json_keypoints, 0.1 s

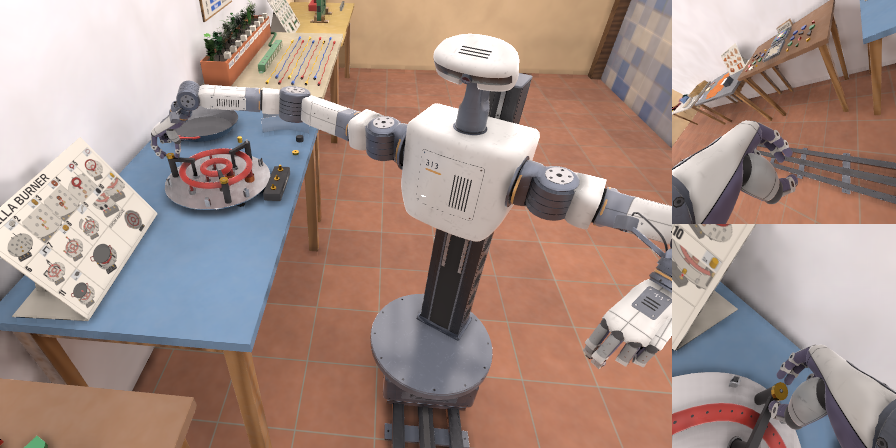R 331 -885 113, 0 0 -100, 56 -83 0, 32, tips 15 23 125, 23 71 125, 6 70 125, -10 40 66, -21 39 60. L 420 410 223, 0 -1 -100, -94 34 0, 25, tips 15 -27 124, 24 -67 126, 7 -67 126, -10 -40 66, -21 -40 60. Base. Camera 1008 308 819, -62 -47 -63, -59 80 -1
{"right": {"points": [330.1, -885.2, 232.9, 316.0, -863.8, 112.9, 345.2, -906.7, 113.0], "thumb": [15.2, 23.3, 124.6], "index": [23.4, 70.6, 125.1], "middle": [6.1, 69.8, 125.1], "ring": [-10.1, 40.0, 66.1], "little": [-21.2, 39.2, 59.6]}, "left": {"points": [420.4, 411.1, 343.0, 398.9, 417.5, 223.0, 441.2, 402.2, 223.0], "thumb": [14.8, -26.7, 124.3], "index": [23.8, -66.8, 125.5], "middle": [6.8, -66.6, 125.6], "ring": [-9.8, -39.9, 66.0], "little": [-21.2, -39.5, 59.5]}, "base": [0.0, 0.0, 0.000]}

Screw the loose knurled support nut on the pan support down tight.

{"right": {"points": [330.2, -885.3, 232.7, 319.1, -868.2, 112.6, 342.4, -902.4, 112.7], "thumb": [15.3, 29.2, 124.6], "index": [23.4, 66.7, 125.1], "middle": [6.1, 64.9, 125.0], "ring": [-10.2, 39.9, 66.0], "little": [-20.9, 39.2, 59.7]}, "left": {"points": [420.5, 411.1, 342.7, 399.1, 417.6, 222.7, 441.2, 402.3, 222.7], "thumb": [14.8, -26.4, 124.5], "ring": [-9.8, -39.9, 65.8], "little": [-21.5, -39.6, 59.0]}}
